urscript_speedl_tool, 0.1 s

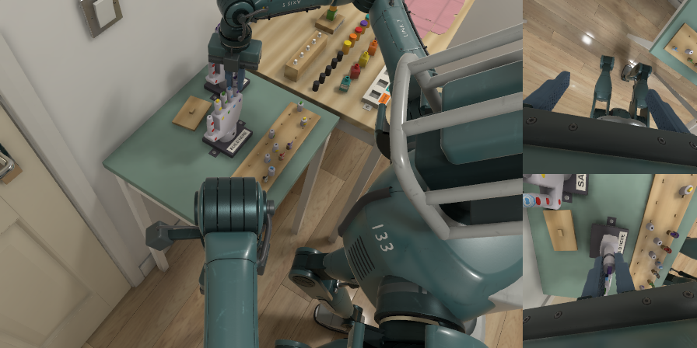R -25 696 702, 0 100 1, 98 0 -18, 15. L -11 567 189, 0 100 0, 25 0 97, 110. Base. Camera 877, 5 84 54, 100 -5 0

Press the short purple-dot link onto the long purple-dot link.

speedl(in_tool([0.000, 0.000, 0.000, 0.00, 0.00, 0.00]), a=5) # right
rq_move(254) # right
speedl(in_tool([0.000, 0.000, 0.000, 0.00, 0.00, 0.00]), a=5) # left
rq_move(0) # left
set_base([0.000, 0.000, 0.00])
